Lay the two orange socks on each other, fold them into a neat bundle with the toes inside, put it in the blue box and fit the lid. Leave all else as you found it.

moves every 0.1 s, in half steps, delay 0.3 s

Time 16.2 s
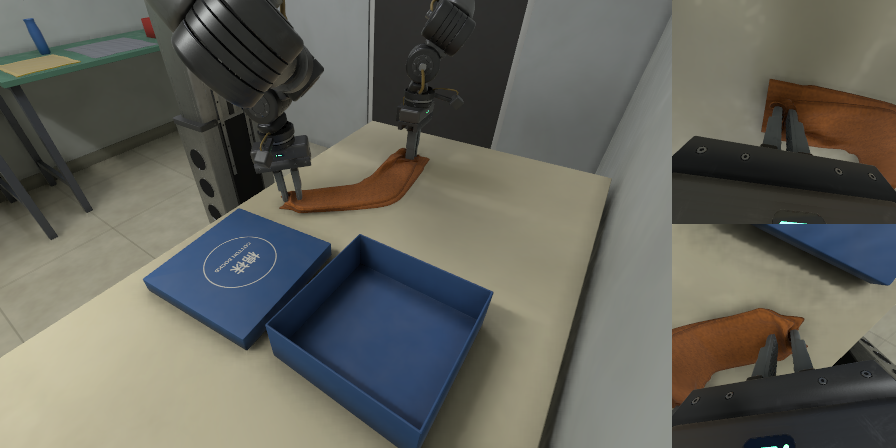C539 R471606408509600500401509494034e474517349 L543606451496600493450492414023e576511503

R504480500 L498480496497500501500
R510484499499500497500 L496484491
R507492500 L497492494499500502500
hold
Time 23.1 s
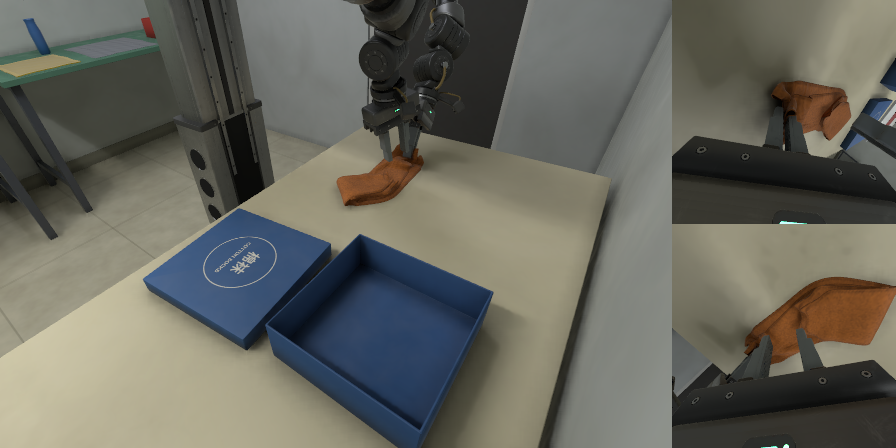C539 R529592426518598510414521454034e498496367 L540605448471582451458443429005e572515534

R452494439501540505500 L470444461515512486500
R450494438501540505506 L461438456521514484500
R449492440501540505500 L458440450523518481500
R452492439501540505507e467492450 L455452446524520479500e517468338
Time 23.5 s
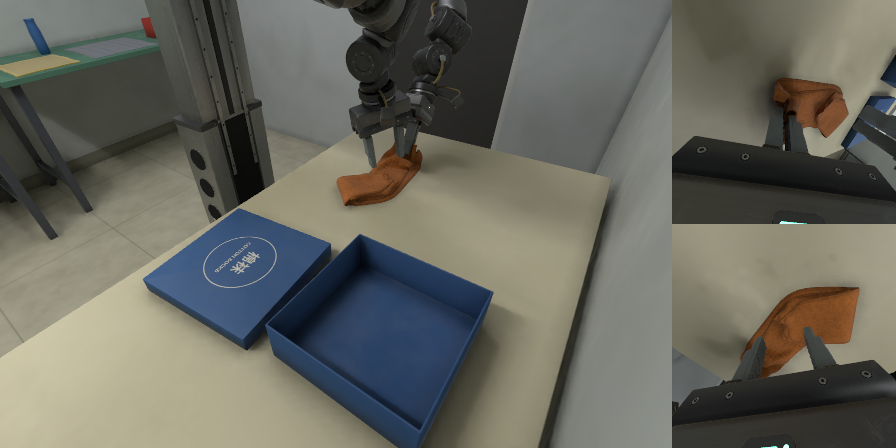C539 R522591418517598507406518472053e495497360 L538600445473585455454447429005e573513531

R451494441501540505500 L453466442527522479500
R452494439500538507507 L450480438528520477500
R451494441502538508500 L449504437525520478500
R451492441503538506506 L447524436522518478500
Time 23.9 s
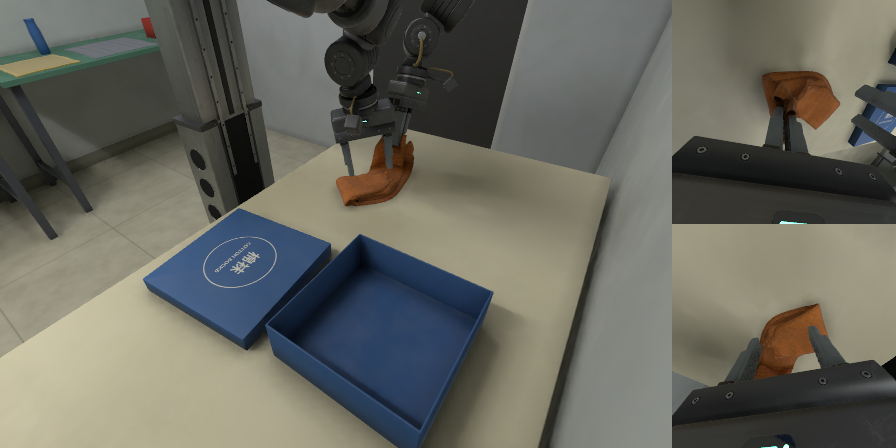C539 R511589404515599503401515503066e486496347 L528589434481594474438467429005e578507499

R449492440501540505500 L451540441520516482500
R450492443501540505507 L454544448516514484500e422504377
R452494444500540507500 L461542456514510488500
R453494442500538507507 L469536463511508490510
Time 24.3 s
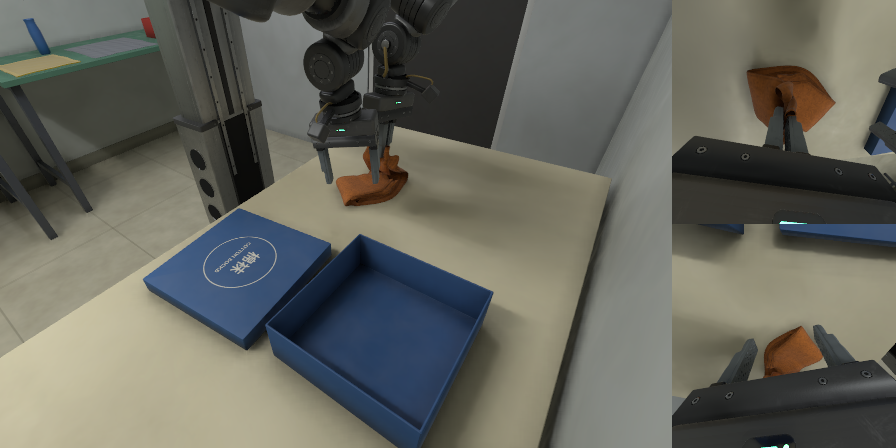C539 R502588392511599502405510529079e476495337 L519593421492599491426488434005e567506467

R453492442501538505500e447480457 L473530470507506492503
R451492441501538505507 L478522475503504495518
R450492443501540505500 L479512481
R450494443500540507506 L479504485501502498529
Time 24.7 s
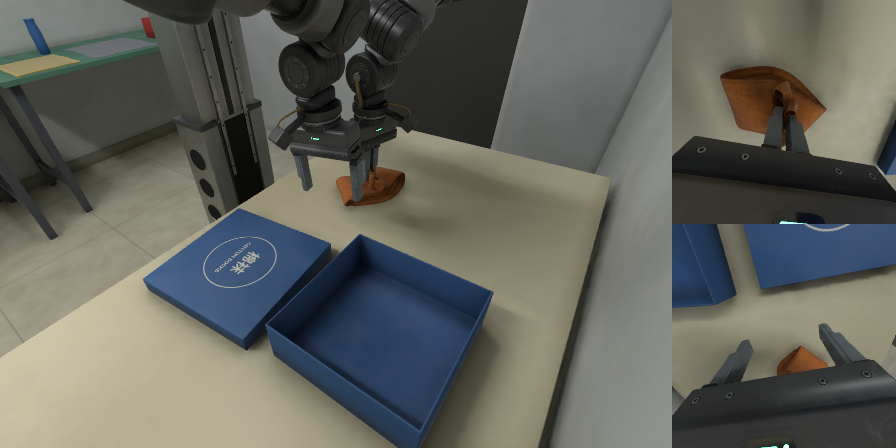C539 R492586380507600500416506554093e466493329 L512600413499600499422499438010e554508452

R452492444500540507500 L477500484
R452492444501538505504 L476500481500500500500
R458494452501532505500 L471498478
R470496464502524504500 L468492476
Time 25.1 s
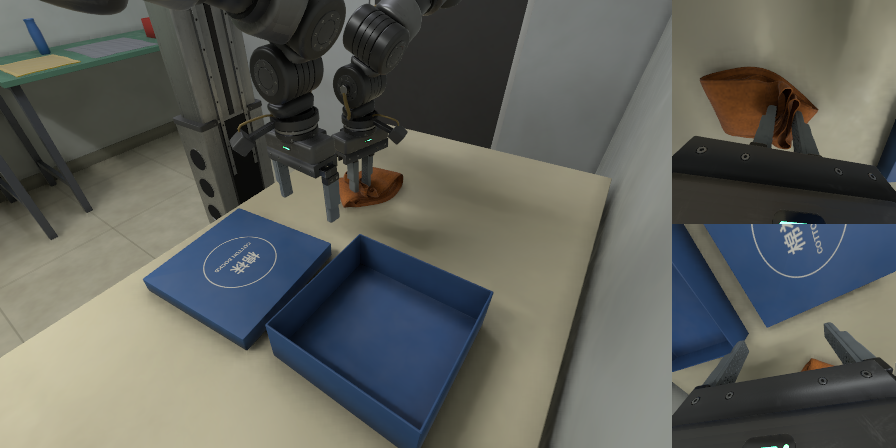C539 R484585370503600499431503572106e457491323 L508602410500600500421500439030e550509448

R484498479501514503500 L474466480e484474472
R496498495 L489442491500500500505e505442473
R514500520 L510428511500496500500e527418479
R531502542 L527434530500490500517e544418496
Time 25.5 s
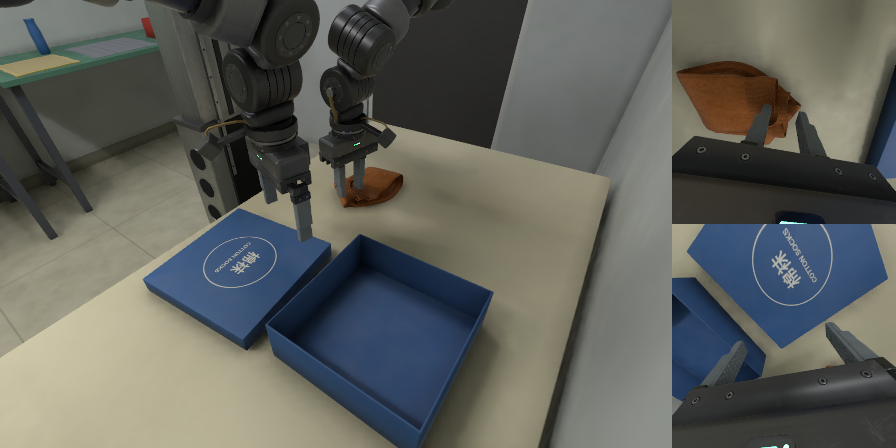C539 R476584361500600500447500585110e445488317 L502601406500600500421500439036e544509444

R547504562 L550454557500482500500e563446528
R559504577 L566478576502476501517e577468555
R563506586 L576492587502472501500e581480571
R564506589e603512565 L577496590500472500513e579486579
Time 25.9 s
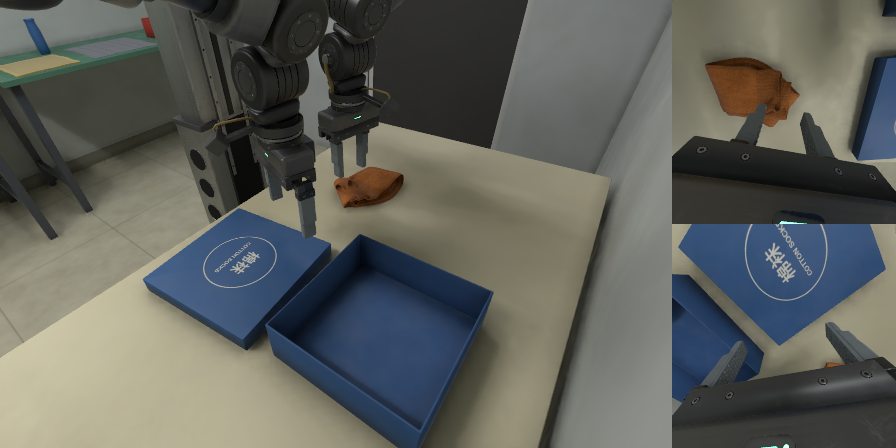C539 R481584368500600500448500585110e452490321 L506587410501600500425500434053e552493441

R565506587e606494572 L577494590500470500500e577490590
R564504584e600490575 L575494586500470500513e571490596
R563504586e588500580 L576494587500472500500
R563504586e574508579 L575496589502472501512
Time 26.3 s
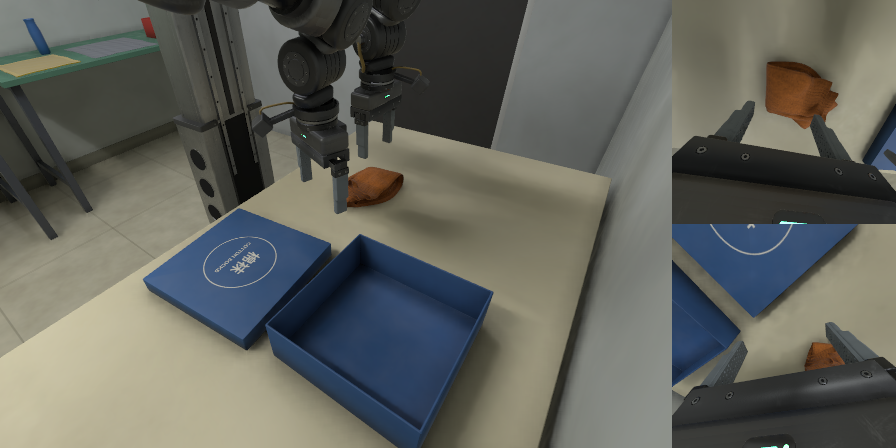C539 R493586385500600500448500585110e473492333 L521586428500600500439500421079e567490457

R563504586e566510581 L576494587502472501500
R561506585e560512584 L572494582500472500506
R557512580e550514581 L558496567500478500500
R550518569 L540498549500484500500
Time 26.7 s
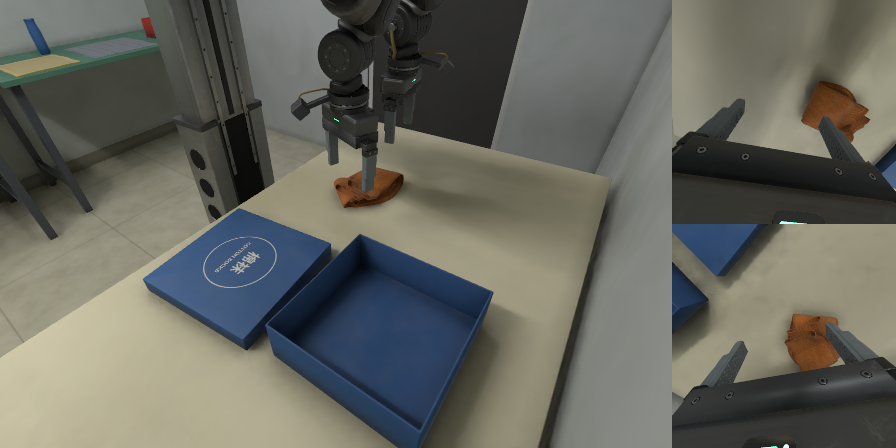C539 R504586399500600500448500585110e486492345 L534585443500600500454500411104e577489472

R533528543 L521498527
R513534517 L510498511501496498500
R502528501
R499514497
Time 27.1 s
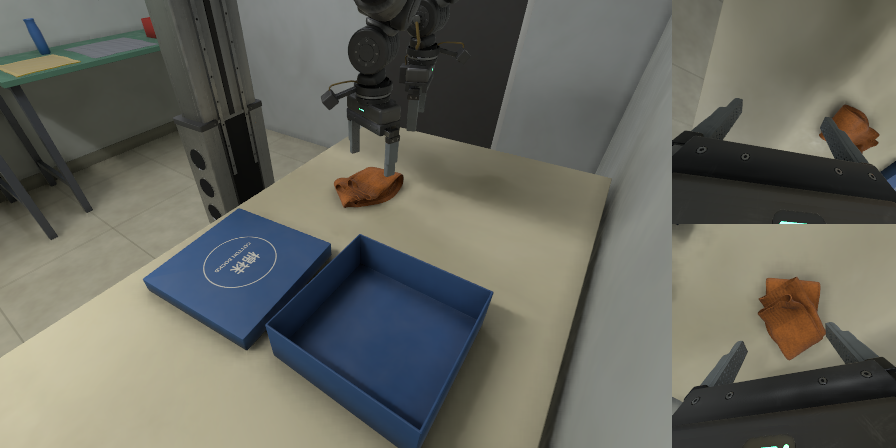C539 R515589415500600500448500585110e496494361 L545584455500600499467499406110e584486492

hold
hold
hold
R490512508
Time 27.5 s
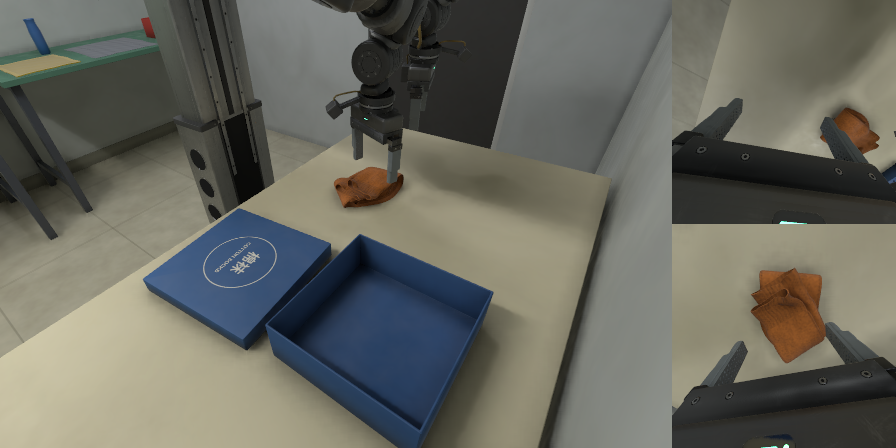C539 R516594415500600500448500585110e497498365 L546584456500600500468500405110e584486494

R484526516
R485538514
R494538506
R499540502
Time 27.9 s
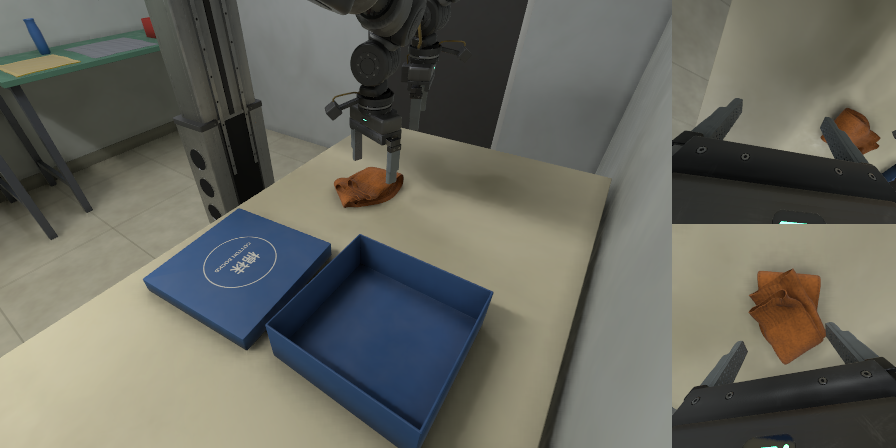C539 R515595416500600500448500585110e496499365 L546584456500600500468500405110e584486493

R501540498
R499540497
R499536497
R500524500
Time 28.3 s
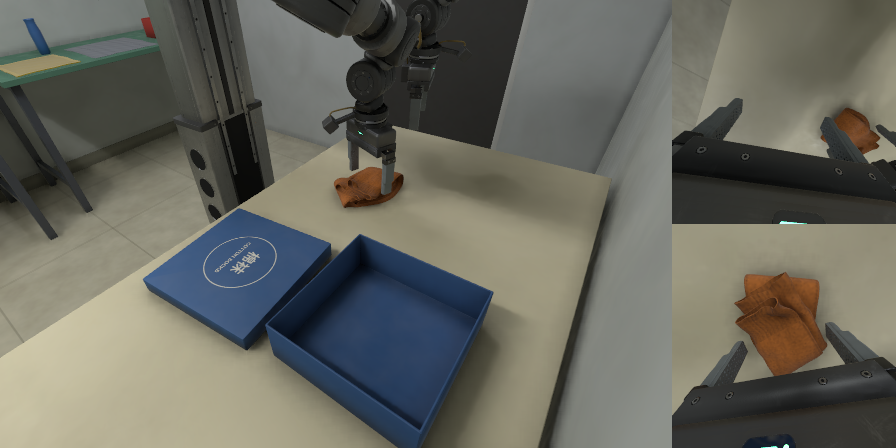C539 R514604418500600500448500585110e495506368 L546584456500600500468500405110e584486493

R499510502500500500475
hold
R498506503502500501460
R498506503502500501460
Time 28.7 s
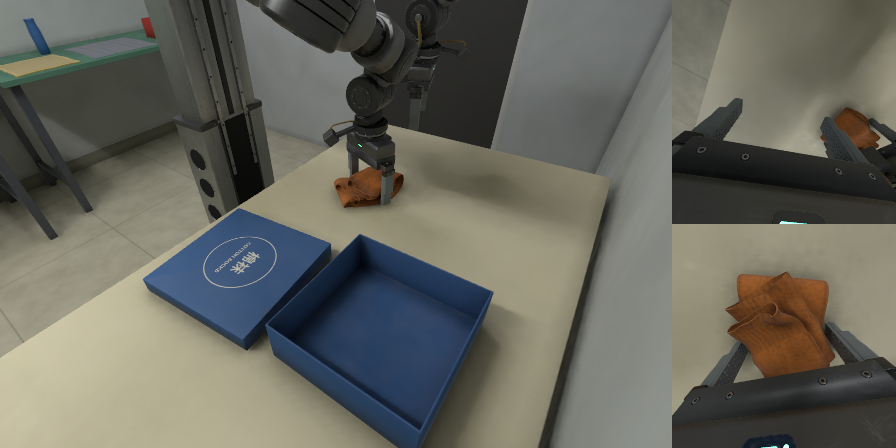C539 R514609417500600500448501585110e494509369 L546584456500600500468500405110e584486493

R495506504502500501460 L500500500
R495506504503498502490
R495506504503498502490e502498501
R496506502502500504490
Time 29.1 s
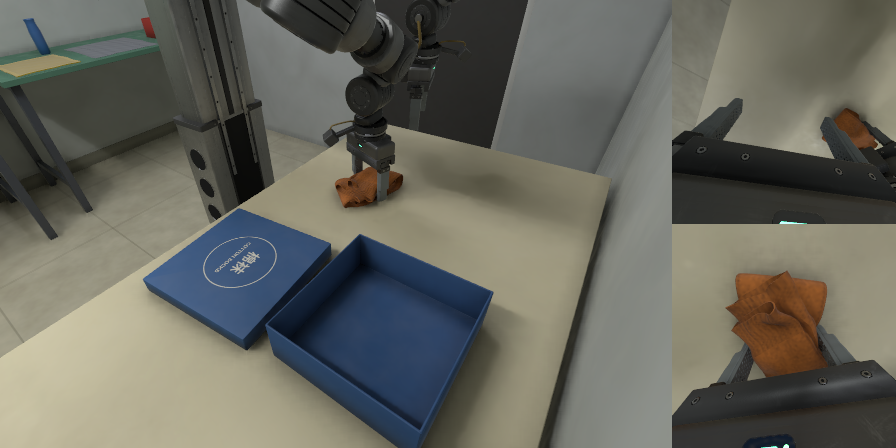C539 R514609418501600499448502586065e494509369 L546584456500600500468500405110e584486493

R497506501501500503490
R497506501501500503490
R497506501502500501490
R497506501503500502490
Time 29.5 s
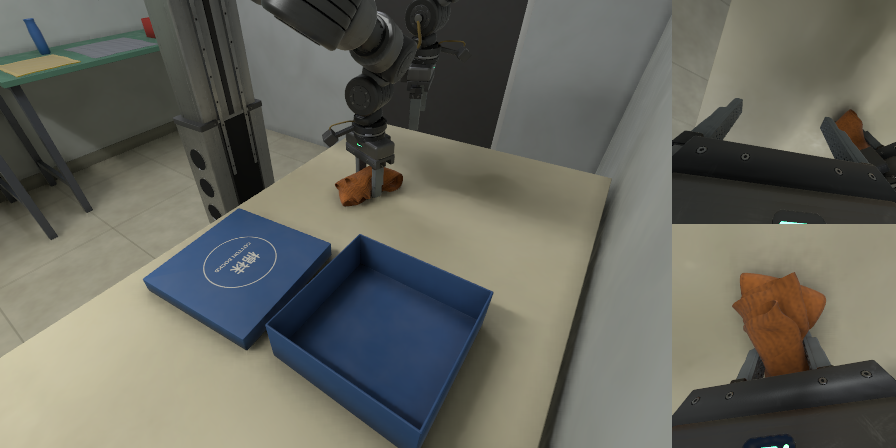C539 R514609418501600499448501585045e494508369 L546584456500600500468500405110e584486493

R496506502503500502490
R496506502501500503490
R496506502501500503490
R496506502502500501490
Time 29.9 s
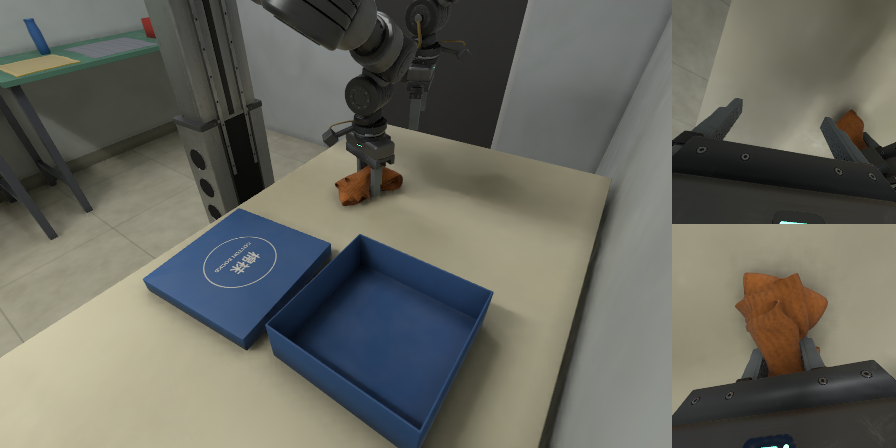C539 R514609418501600499448501585036e494508369 L546584456500600500468500405110e584486493

hold
hold
hold
hold
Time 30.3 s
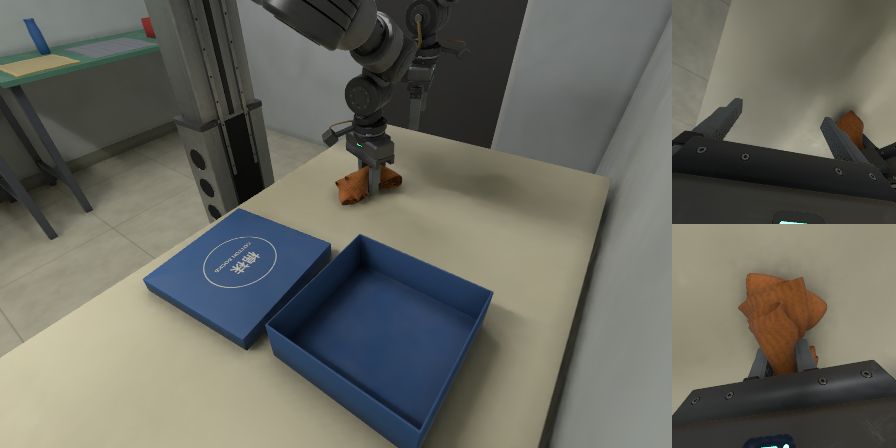C539 R514609418501600499448501585021e494508369 L546584456500600500468500405110e584486493

R497506501501500503495
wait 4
R497480494501498503500 L491500495500490500500
R497452482 L481500489500480500500
R499418469502498501500 L471500483500470500500
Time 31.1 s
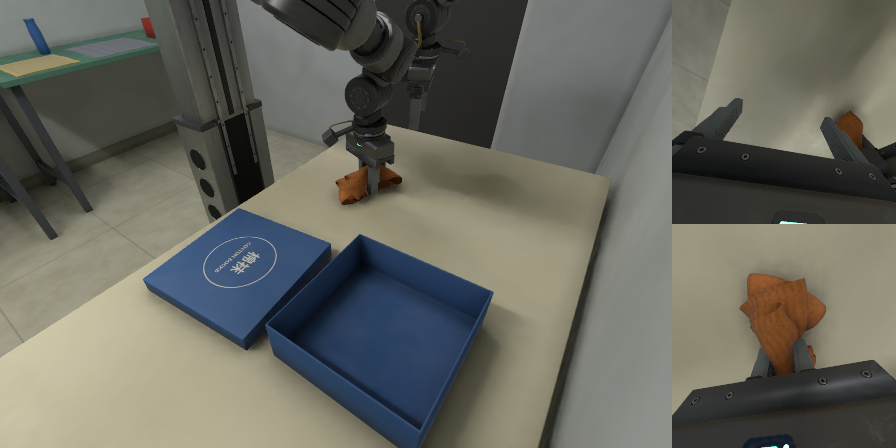C539 R514609418501600499448501585021e494508369 L546584456500600500468500405110e584486493

R498402460500496500500 L466500480500464500497
R498398445500492500500e498418441 L464498479500460500500
R498410429500490500500e485420431 L464498479500460500500
R497436407500488500500e466434420 L463500480500460500500
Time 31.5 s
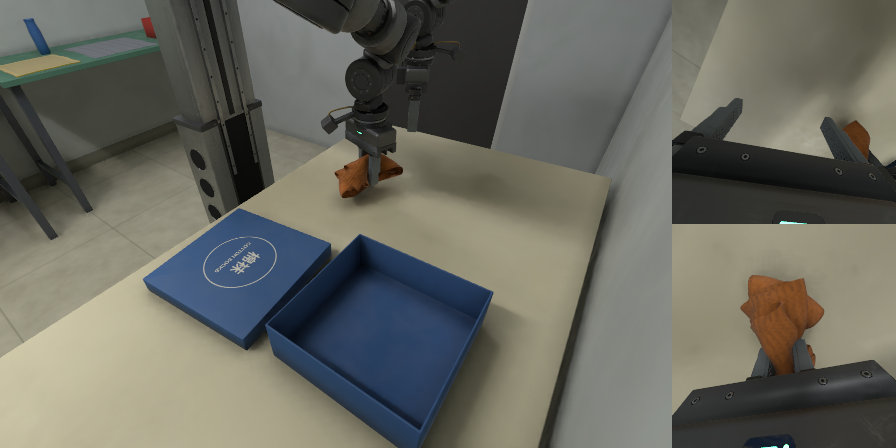C539 R514595413500600500446500584020e494499361 L541584453500600500486500401110e582488488

R496462393501486503500e453452419 L463502480500462500500
R497482382499484502500e445464424 L462500478500462500500
R497492380500484500500e437472426 L464500479500462500497
R497498380500484500500e436478432 L466500480500460500500e478494450
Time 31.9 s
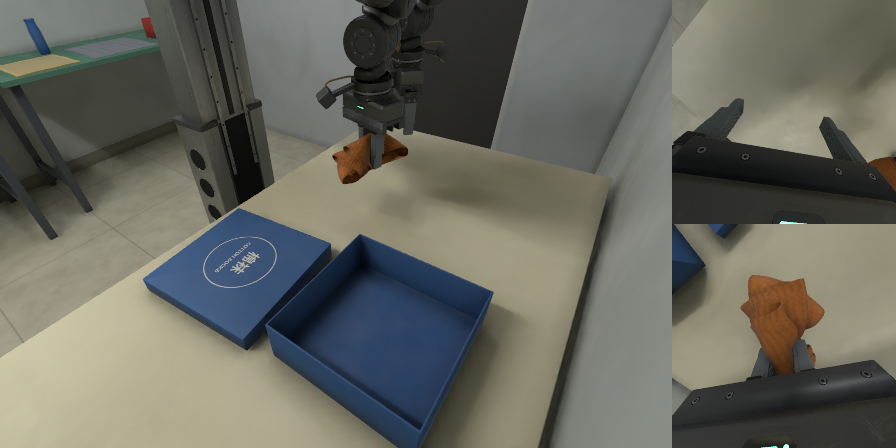C539 R513581396500600500440500580020e489486347 L534584449500600500513500401107e579490480

R497500380500484500500e438480440 L466500480500460500500e479486446
R497500380498484499500e442478449 L464498479500460500500e478492450
R495500379498484499500 L463500480500460500500e479500457
R497500380500484500500 L463500480500460500500e477510463
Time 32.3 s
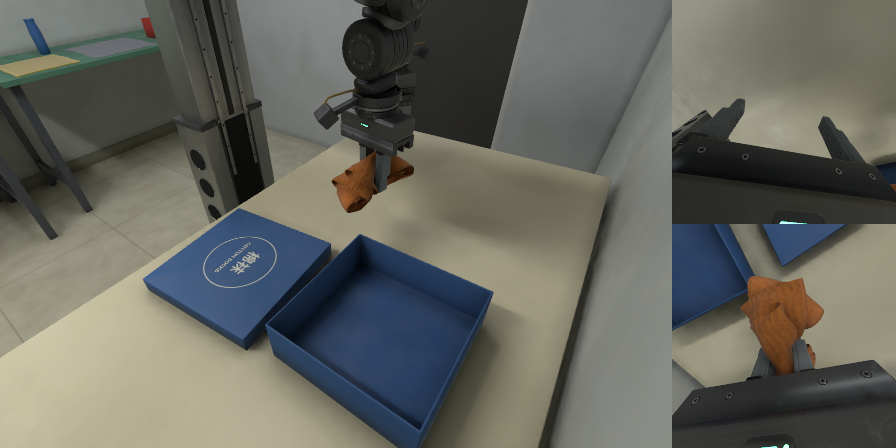C539 R513580372500600500431500573020e477481333 L527584445501600500539500408104e575490470

R497500382500484500500 L465500481500462500497e476508462
R497502391500486500500 L463500480500462500500e474498457
R498506406498490499500 L466500480500462500496e472488453
R497510415498494499500 L471500483500466500500e477486461
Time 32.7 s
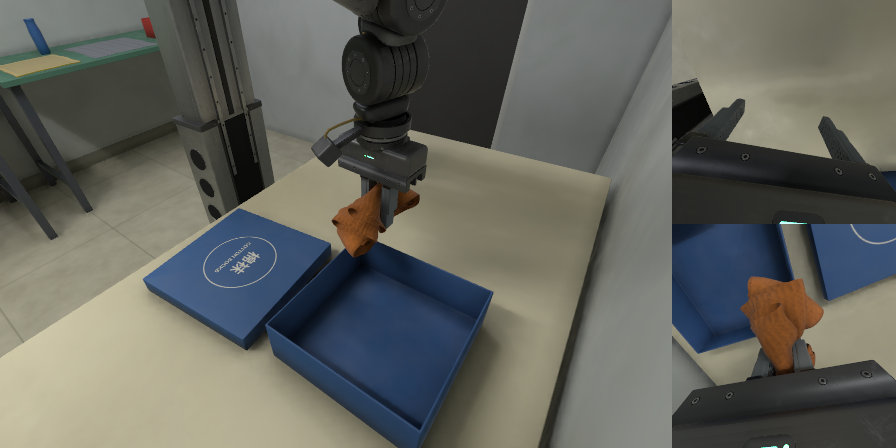C539 R512580351500600500425500566020e469478327 L520584441500600500560500420104e572490464

R499512423 L478500487500474500500
R497512433500498500500 L488500493500486500500
R499510451500498500500
R499506469
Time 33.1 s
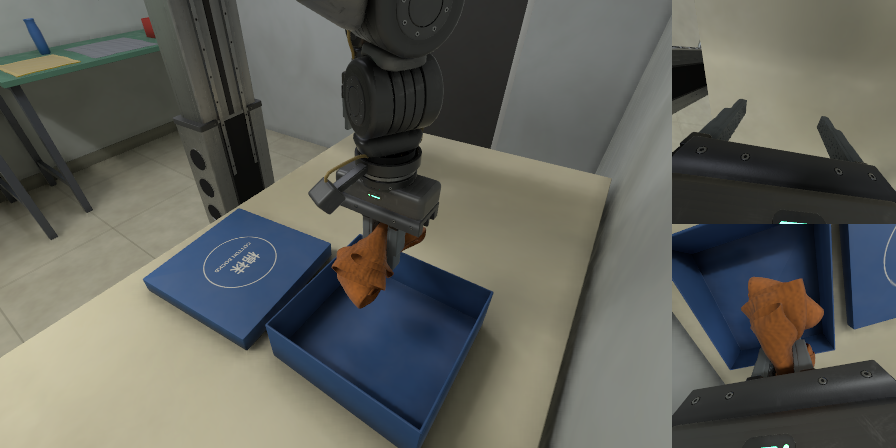C539 R512582330500600500421500561020e462477323 L514584437500600500579500438100e566489455

R499502486
R499500495
hold
hold
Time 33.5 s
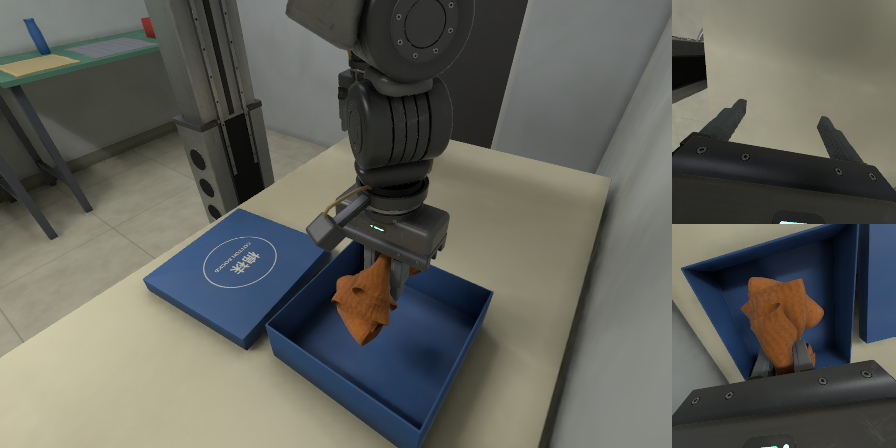C539 R512584323500600500420500560020e461478323 L513584437500600500580500440100e565489454

hold
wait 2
R501522503
R500544504
R497564505
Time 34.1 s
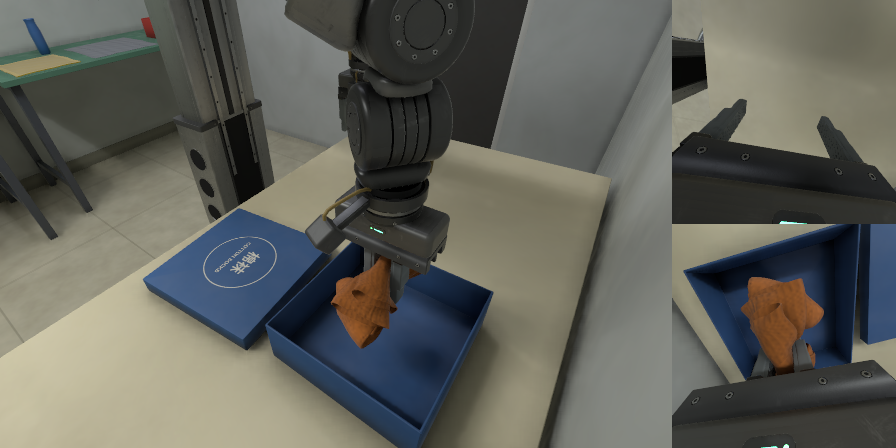C539 R511584323500600500420500560020e461478323 L513584437500600500580500440100e565489454

R498566503
R499562502
R499554502
R501548503
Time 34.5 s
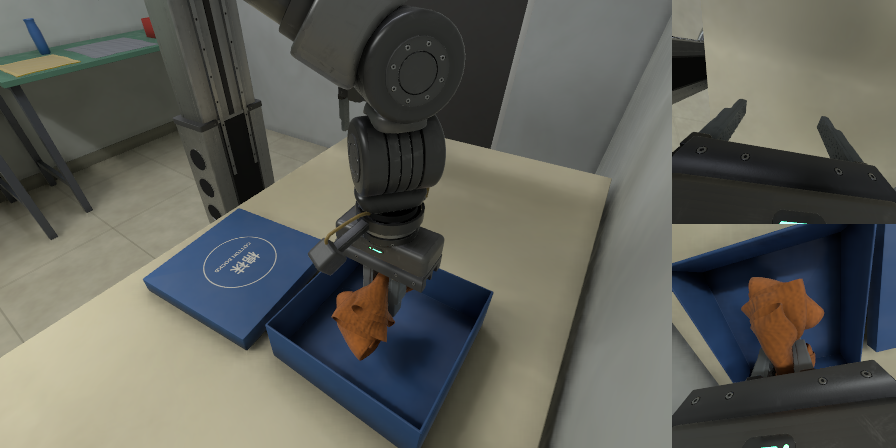C539 R511595323500600500420500560020e463486325 L513584437500600500580500440100e565489454

R499542502500500500540
R500528500
R500514500498500499540
R500504500498500499540
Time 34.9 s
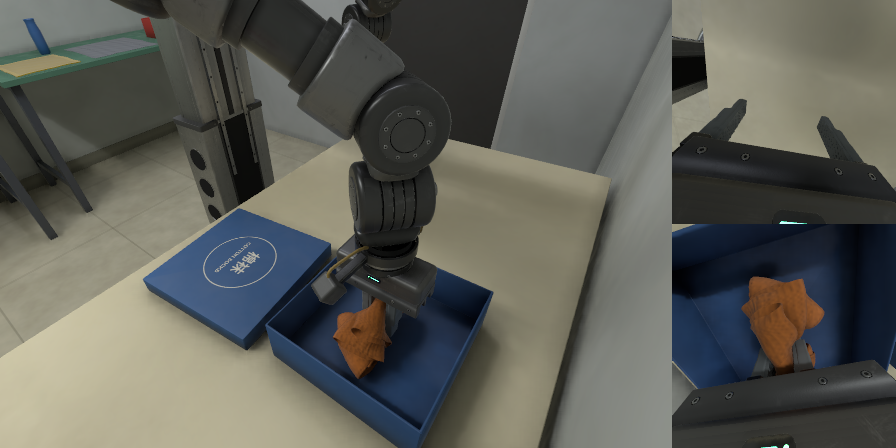C539 R511604324500600500420500560020e465492328 L513584437500600500580500440100e565489454

R500502500500500500540
R500502500500500500540
R500500500500500500540
R500500500500500500534
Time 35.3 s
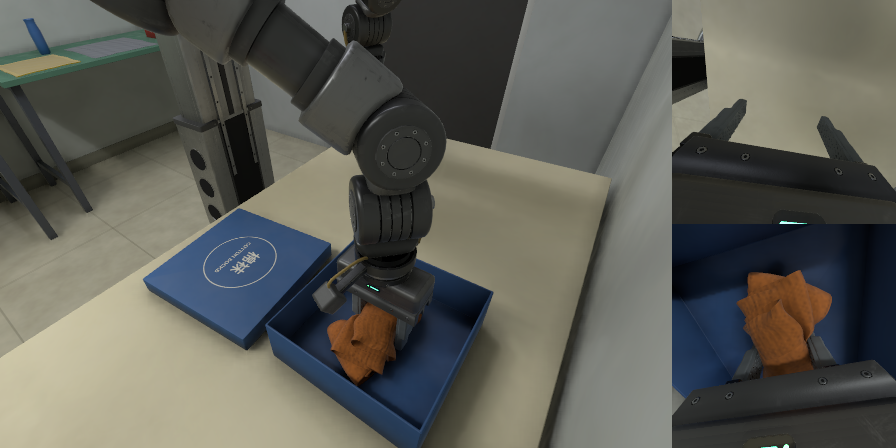C539 R511607323500600500420500560062e466495329 L513584437500600500580500440100e565489454

hold
hold
hold
hold
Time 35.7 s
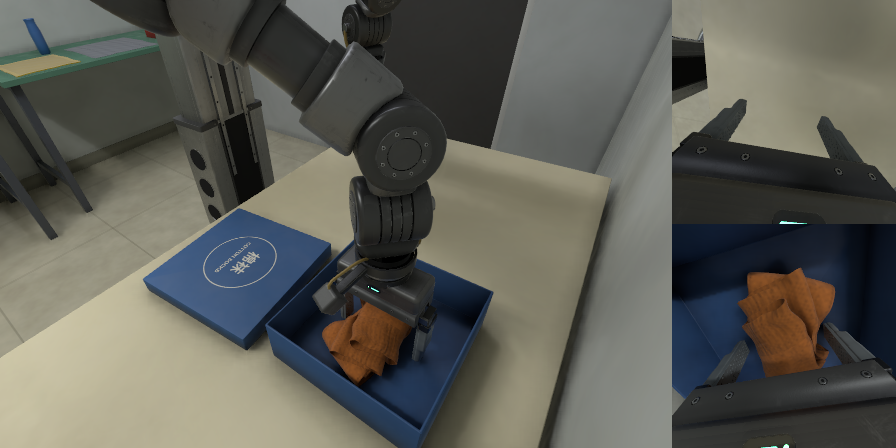C539 R511607323500600500420500560110e466495329 L513584437500600500580500440100e565489454

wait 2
R499474502e499474490 L487500495500490500500
R499444502 L471500485500480500500
R501418498 L457500479500472500500
R497412501500498500500 L448500474500468500500e457502454
R488412512500494500500 L446500473500464500500e454500452
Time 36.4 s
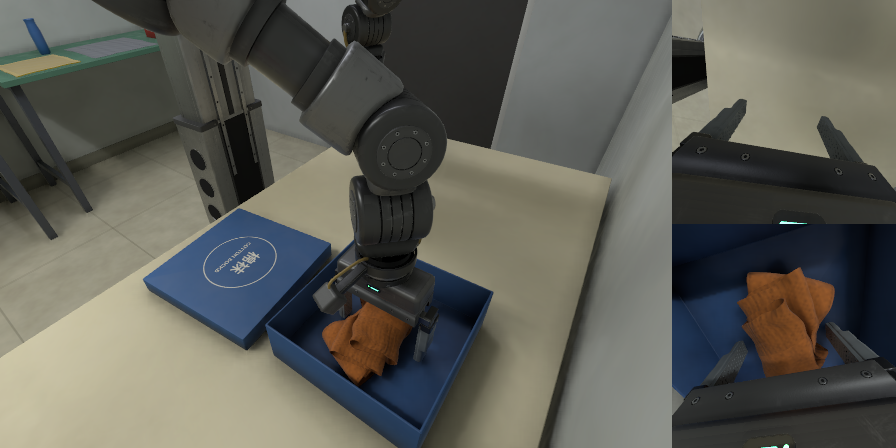C539 R511606324500600500420500560110e466494329 L513584437500600500581500441100e565489453

R478422526500488500496 L447498471500462500500e452502455
R457452549502476501500 L446500473500462500500
R440480569502466501494 L446498473500464500500
R429500581501460503500 L455500478500470500500
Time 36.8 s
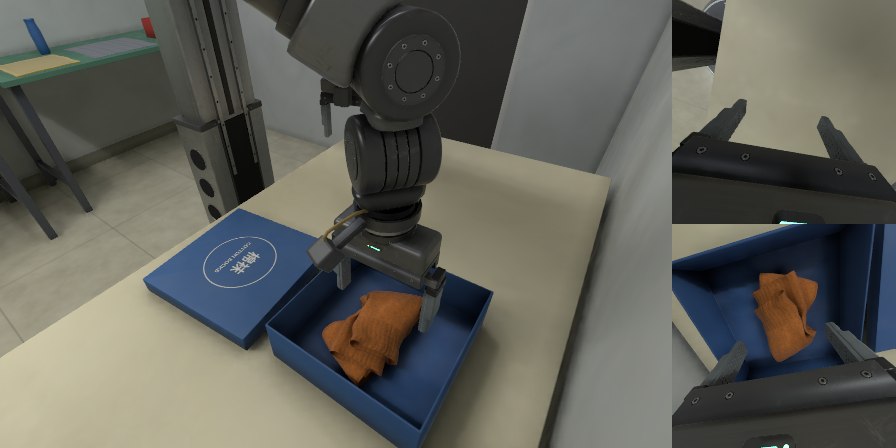C539 R510587325501600500419501558110e460479322 L502584431500600500593500463100e555491443

R428504583500460500500e480494491 L466500482500478500500
R430506584500460500500e485498494 L481500489498488499500
R433504581500462500496
R443502569502468501500
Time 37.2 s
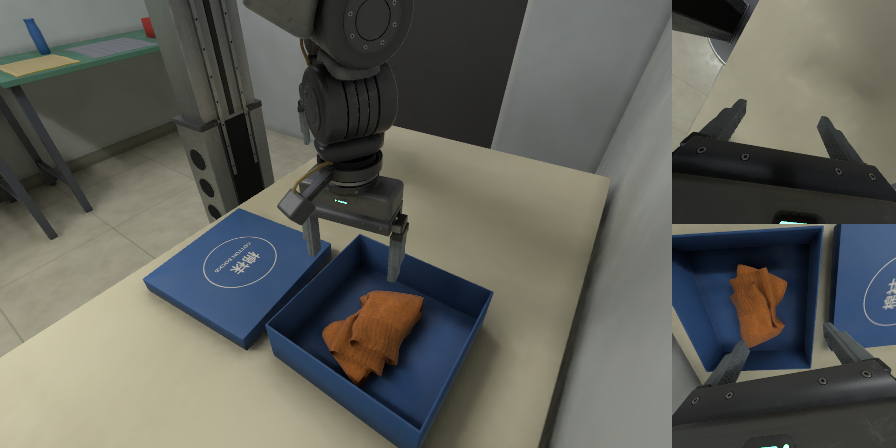C539 R498583338500600500408500538104e453476318 L492584426500600501599500485100e546493437

R455502552502476501500
R476502530502486501500
hold
R499500502
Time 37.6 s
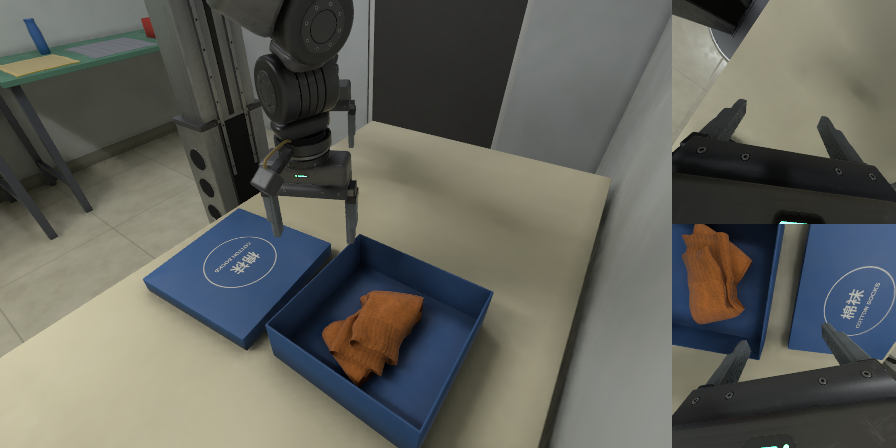C539 R487583352501600500401501517100e452476318 L491584425501600500599499489100e545493437

hold
hold
L499500502 B496500495
B485500481
